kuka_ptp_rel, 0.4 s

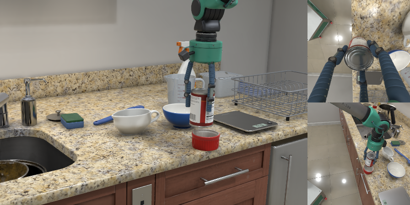R joints -36 36 20 63 1 61 36, 742 524 1054, 0 1 -100, 0 100 1, 73. Torso joints 167. Camera -585 466 1391, 96 15 -25, 16 -99 2

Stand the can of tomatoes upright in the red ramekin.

PTP_REL {A1 0.98, A2 0.28, A3 0.16, A4 -0.04, A5 0.03, A6 -0.38, A7 -1.00}
GRIP(63.8)
